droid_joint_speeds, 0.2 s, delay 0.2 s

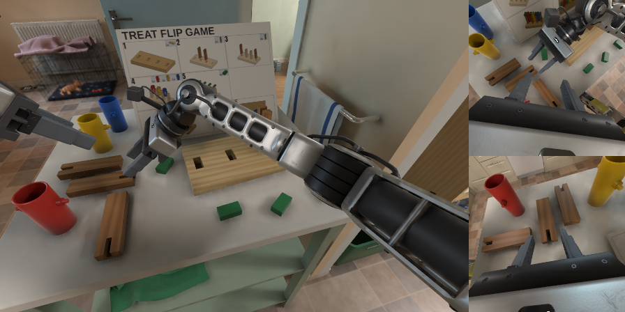R joints 67 -4 -61 61 -89 67 -49, 479 191 58, -13 76 -64, 99 17 0, 51. L joints 78 72 -50 129 -85 81 18, 399 213 195, 45 -36 -82, -64 -77 -1, 58. Torso joints 347. Base. Camera 123 -7 377, 74 -6 -67, -9 -100 0

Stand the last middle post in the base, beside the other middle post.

[-0.05, -0.05, -0.03, -0.07, -0.02, -0.05, -0.05, 0.54, 0.00, 0.00, 0.00, 0.00, 0.00, 0.00, 0.00, 0.47, 0.000, 0.000, 0.000, 0.00]
